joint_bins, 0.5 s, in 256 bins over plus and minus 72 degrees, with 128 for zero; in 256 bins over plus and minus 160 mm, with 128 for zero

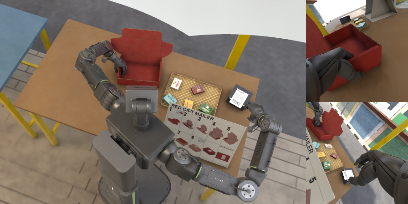R joints 66 70 -48 99 111 -65 -31, 520 -285 1152, 15 21 -97, 55 79 25, 37, tips 12 14 104, 18 64 106, 3 64 105, -11 63 102, -23 66 92. L joints 42 77 -80 61 146 -67 -89, 351 488 829, -28 -22 -94, -63 78 0, 16, tips 13 -24 104, 17 -53 105, 3 -53 105, -10 -54 102, -24 -55 92. Torso joints 770. Base. Camera -316 -361 2533, 35 29 -89, 70 -71 4

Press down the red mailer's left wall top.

128 128 128 128 128 128 128 117 128 128 128 128 128 128 128 128 128 128 128 128 128 128 128 128 127 128 127 128 128 128 53 128 128 128 128 128 128 128 128 128 128 128 128 128 128 128 128 128 128 128
